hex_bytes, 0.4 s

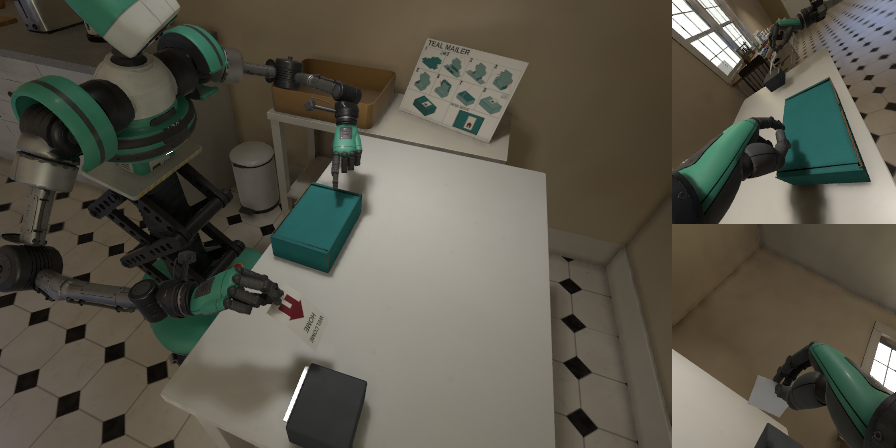R -108 542 375, 89 46 -4, 46 -89 -3, 0, tips 15 42 124, 24 53 125, 6 54 124, -10 42 56, -22 42 51. L 16 596 826, 0 99 -14, 1 14 99, 0, tips 33 -78 95, 28 -110 121, 5 -40 64, -10 -38 59, -22 -38 54. Base. Camera 1476, 0 69 72, 100 -1 0

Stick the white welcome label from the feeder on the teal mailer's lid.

AF681F83E7F07EA822FE8800800800800800800800800800800800800800800800800800800800800800FFF800800800800800800800800800800800800800800800800800800
